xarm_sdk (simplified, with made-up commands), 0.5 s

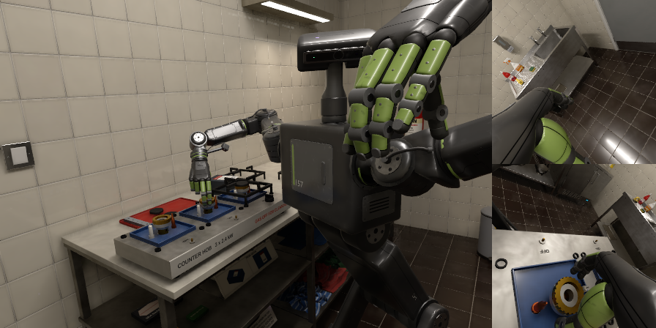R 221 -446 985, 0 0 -100, 34 94 0, 72, tips 15 4 125, 24 90 125, 6 90 126, -10 40 64, -22 39 58. L 324 427 1302, 0 0 -100, -100 0 0, 96, tips 15 12 123, 21 -106 124, 4 -106 125, -13 -107 122, -28 -104 102. Base. Camera 598 635 1350, -44 -87 -21, -88 46 -6
right.set_servo_cartesian([220.9, -445.9, 985.3, -180.0, 0.1, 159.9])
right.set_gripper_position(633)
right.move_thumb(15.0, 3.6, 124.6)
right.move_index(23.9, 90.1, 125.5)
right.move_middle(6.1, 90.1, 125.5)
right.move_ring(-9.6, 40.3, 63.8)
right.move_little(-21.5, 38.8, 57.8)
left.set_servo_cartesian([324.1, 427.1, 1301.7, -180.0, -0.1, -90.0])
left.set_gripper_position(850)
left.move_thumb(15.0, 12.0, 123.1)
left.move_index(21.1, -105.7, 124.2)
left.move_middle(4.0, -106.2, 125.3)
left.move_ring(-12.5, -106.9, 121.5)
left.move_little(-28.1, -104.4, 102.2)
base.move(0.0, 0.0, 0.0)

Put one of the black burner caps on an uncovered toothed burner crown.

right.set_servo_cartesian([224.8, -455.5, 1011.8, -180.0, 0.1, 156.9])
right.move_thumb(15.0, 3.7, 124.6)
right.move_index(23.9, 90.8, 125.3)
right.move_middle(6.1, 90.3, 125.5)
right.move_ring(-9.6, 40.3, 65.8)
right.move_little(-20.9, 38.9, 58.9)
left.set_servo_cartesian([324.0, 427.1, 1301.7, -180.0, -0.1, -90.0])
base.move(0.0, 0.2, 0.0)
